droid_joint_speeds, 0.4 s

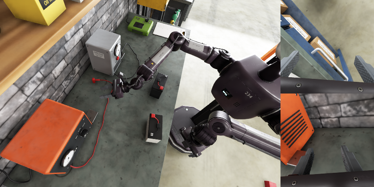R joints 101 46 -112 76 -24 -38 -47, 794 -359 102, 89 -29 -34, -37 -91 -17, 53. L joints 124 20 -116 92 -76 31 159, 504 86 70, 0 0 -100, 0 100 0, 110. Torso joints 600. Camera 839 55 777, -31 -41 -86, -89 45 11

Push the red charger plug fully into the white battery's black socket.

[-0.17, -0.13, 0.11, -0.59, -0.51, -0.02, 0.12, 0.52, 0.00, 0.00, 0.00, 0.00, 0.00, 0.00, 0.00, 0.00, 0.000]
